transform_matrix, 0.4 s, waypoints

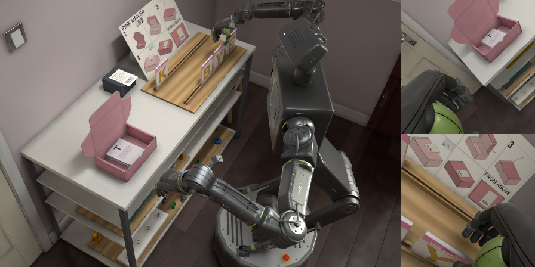R 271 -602 929, 1 1 -100, 88 -48 0, 36, tips 15 21 125, 21 72 125, 4 72 125, -12 73 122, -27 75 109. L 440 376 1061, 0 0 -100, -76 65 0, 39, tips 15 -20 124, 21 -74 125, 4 -74 126, -12 -75 122, -27 -77 109. Base. Camera 393 1152 2221, -2 -67 -75, -100 -1 4
right matrix: 0.481 0.877 0.006 0.271 0.877 -0.481 0.008 -0.602 0.010 0.001 -1.000 0.929; gripper: 0.036; thumb: 0.015 0.021 0.125; index: 0.021 0.072 0.125; middle: 0.004 0.072 0.125; ring: -0.012 0.073 0.122; little: -0.027 0.075 0.109
left matrix: -0.648 -0.762 -0.002 0.440 -0.762 0.648 -0.003 0.376 0.004 0.000 -1.000 1.061; gripper: 0.039; thumb: 0.015 -0.020 0.124; index: 0.021 -0.074 0.125; middle: 0.004 -0.074 0.126; ring: -0.012 -0.075 0.122; little: -0.027 -0.077 0.109
base: 0.000 0.000 0.000

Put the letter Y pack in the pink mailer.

right matrix: 0.481 0.877 0.005 0.275 0.877 -0.481 0.008 -0.598 0.009 0.001 -1.000 0.908; gripper: 0.027; thumb: 0.015 0.025 0.125; index: 0.021 0.068 0.125; middle: 0.004 0.067 0.125; ring: -0.012 0.068 0.122; little: -0.027 0.070 0.109
left matrix: -0.647 -0.762 -0.002 0.440 -0.762 0.647 -0.003 0.376 0.003 0.000 -1.000 1.061; gripper: 0.040; thumb: 0.015 -0.019 0.124; index: 0.021 -0.073 0.125; ring: -0.012 -0.076 0.122
